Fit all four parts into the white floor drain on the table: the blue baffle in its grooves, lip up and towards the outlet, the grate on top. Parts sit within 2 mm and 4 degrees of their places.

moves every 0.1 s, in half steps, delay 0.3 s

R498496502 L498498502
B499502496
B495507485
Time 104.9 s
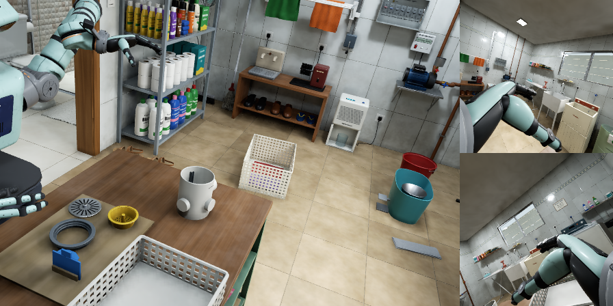C528 R422615392561506579576470443080t513490603i518589604m503590605e322669373 L451578516582536455444528422081t513510603i518411604m503411605e387566589

B491514471
B487520458
B483525447
B481530438
B480533432
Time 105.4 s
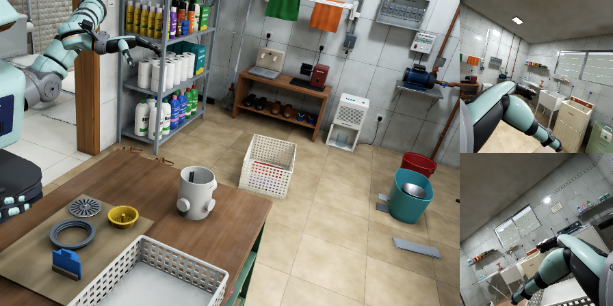C528 R412615390568506573571470437080t513490603i518589604m503590605e310669380 L451578511578536449438528427081t513510603i518411604m503411605e393567590

B479535429
B478535429
R500498502 B479533432
B482530438
B484525447
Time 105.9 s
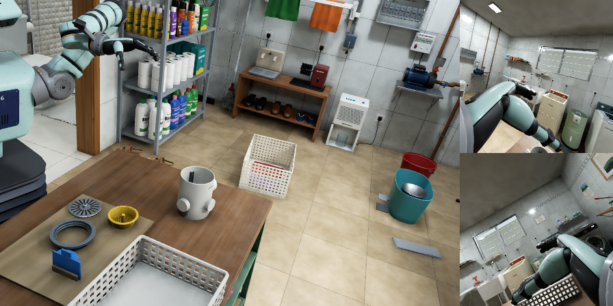C528 R379615393584506554553470421080t513490603i518589604m503590605e279669408 L448578500562536430421528445081t513510603i518411604m503411605e412566590

B487520458
B491514472
L496496499 B496506487
hold
hold
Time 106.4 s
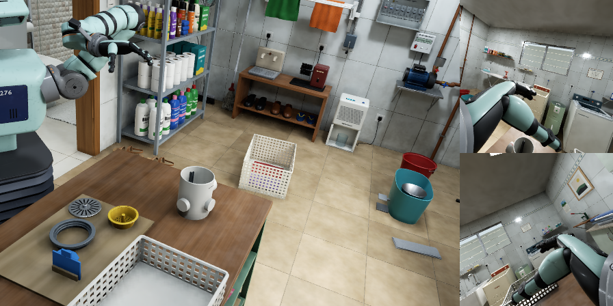C528 R358615399593507537537470412080t513490603i518589604m503590605e261669432 L445578492548536420413528460081t513510603i518411604m503411605e426566586

hold
hold
hold
hold
hold
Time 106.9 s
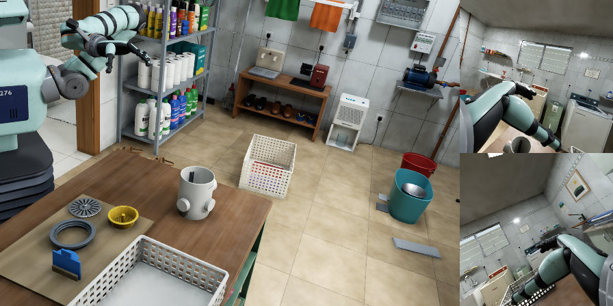C528 R356615399593506537537470412080t513490603i518589604m503590605e260669433 L444578491548536420413528461081t513510603i518411604m503411605e426566586

hold
hold
L505494507493498505500
L518486516480496515500
L536480523466492527500e515522520
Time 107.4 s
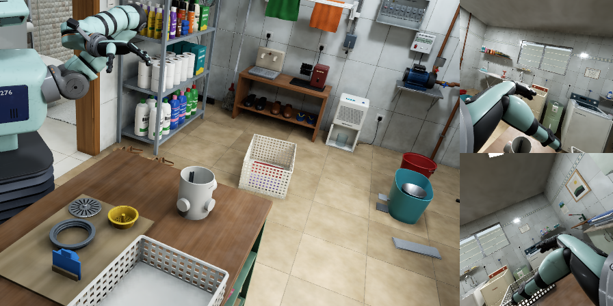C528 R357615399593506537537470412080t513490603i518589604m503590605e260669433 L444578491548536420413528461081t513510603i518411604m503411605e426566586

L551476533449486540500e518530528
L567476543433482552500e527546532
L580482549419480566500e535560533
L590492552408476578500e541574530
L598510548398472592500e547586519
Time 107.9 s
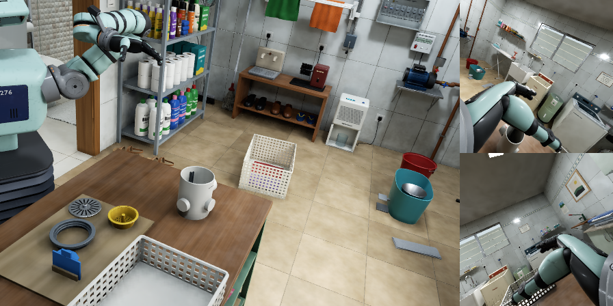C528 R357615399593506537537470412080t513490603i518589604m503590605e260669433 L456573498547518414415482450081t513510603i518411604m503411605e431575593

L600532536392472605500e553600504
L593552515392472619500e555606488
L579572485396472630500e557612461
L557586449406474643500
L527590409417480654500
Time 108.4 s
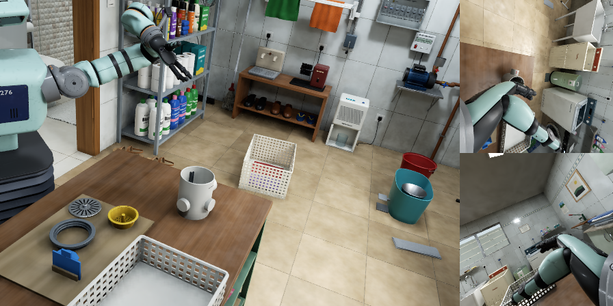C528 R357615399593506537537470412080t513490603i518589604m503590605e260669433 L483578508568491427489401503081t513510603i518411604m503411605e445601596

L494584374434486657500e540596387
L476580346459488649500e528576360
L460580326490486629500e514556332
L432576312515488605500e496530319
L395562309531490584500e474504320
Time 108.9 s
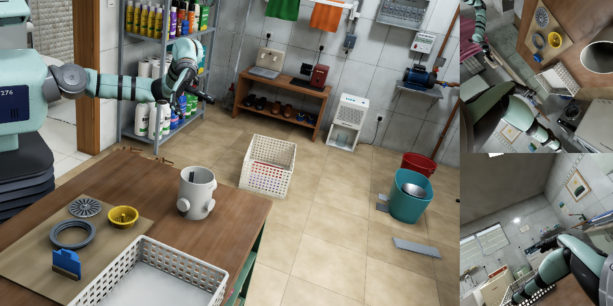C528 R357615399593507537537470412080t513490603i518589604m503590605e260669433 L489605480558547433578491561081t513510603i518411604m503411605e457627569

L369548321538488567500e455484331
L364546344546484552500e441472347
L374550373550478539500e432466366
L388546399546474526500
L402536423540476512500
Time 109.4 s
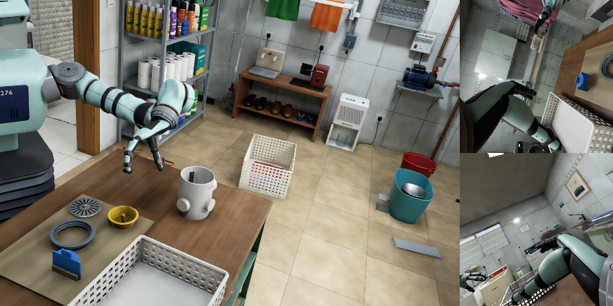C528 R357615399593506537537470412080t513490603i518589604m503590605e260669433 L459624430508592461559527576081t513510603i518411604m503410605e449627522

L420528449533478505500
L439518468524482500500
L461510481514486498500
L481504493506492497500
hold
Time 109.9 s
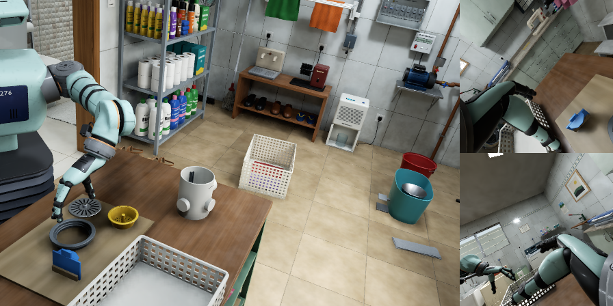C528 R356615399593506537537470412080t513490603i518589604m503590605e260669433 L434635411499600497539503592081t513510603i518411604m503410605e432618500

L501498504500500500500
hold
hold
hold
L501496506
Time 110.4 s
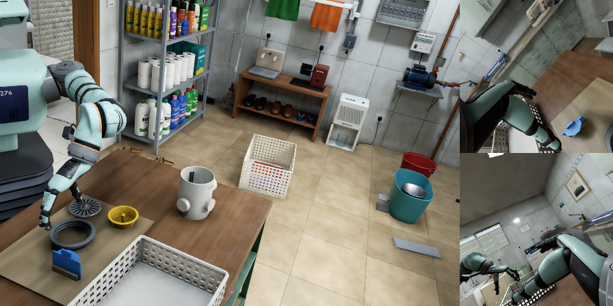C528 R357615399593506537537470412080t513490603i518589604m503590605e260669433 L431636410500600500536500593081t513510603i518411604m503410605e430617498

L501494508
L501494508
hold
L499496506
hold
hold
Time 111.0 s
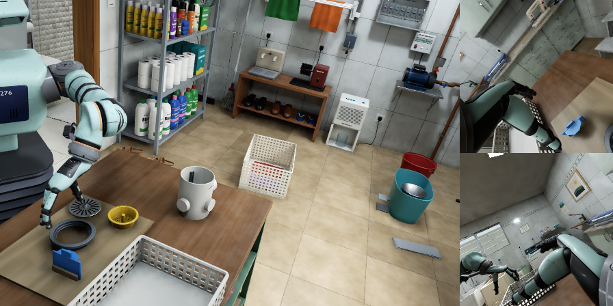C528 R357615399593506537537470412080t513490603i518589604m503590605e260669433 L431635410500600500536500593081t513510603i518411604m503410605e431617498

L501510504t500496501i500504501m500504500
L499528506t500490501i500510501m500510500
L499546508t500489501i500512501m500512500
L499558508t500487500i500512500m500512500
L499560506t500489500i500511500m500512500
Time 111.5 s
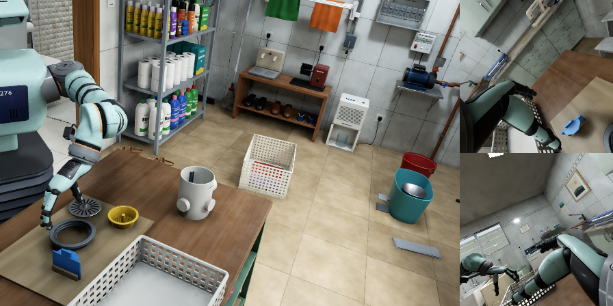C528 R356615399593506537537470412080t513490603i518589604m503590605e260669433 L431638410500600500536500593079t513506604i518416605m504414605e431620499

L499558504t500489500i500511500m500512500
L499556504t500487500i500511500m500512500
L499554504t500488500i500511500m500512500
L501546504t500489500i500511500m500511500
L501538504t500495500i500506500m500505500
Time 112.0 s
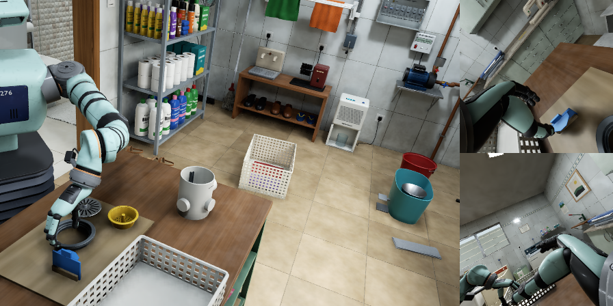C528 R356615399593506537537470412080t513490603i518589604m503590605e260669433 L431655411500600500536500593043t513489605i518434606m504433605e433631502

L501528504t500497500i500504500m500504500
L501518504t500500499i500502500m500501500
L499508504t500495499i500505499m500503499
L499500504t500499500i500501500m500501500
Lt500495499i500503499m500502499
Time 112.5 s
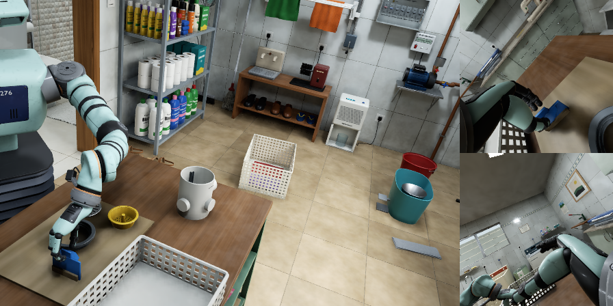C528 R357615399593506537537470412080t513490603i518589604m503590605e260669433 L431666411500600500536500593023t513479605i518444606m504443605e432637503

Lt500500501i500498500m500500501
Lt500499500i500503500m500502500
Lt500497500i500504500m500504500
Lt500495500i500504500m500505500
Li500505500m500505500
Lt500496500i500504500m500505500
